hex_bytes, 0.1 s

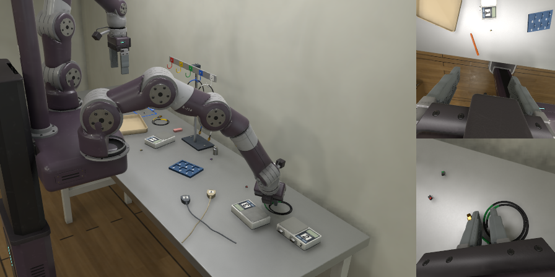R 250 801 1215, 23 79 56, 93 0 -37, 19. L -328 443 1564, 0 100 0, 55 0 -84, 94. Base. Camera 819, 1 43 90, 100 -3 0

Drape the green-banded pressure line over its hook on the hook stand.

80E80F7FC800800800D3D800800800800800800000800800800
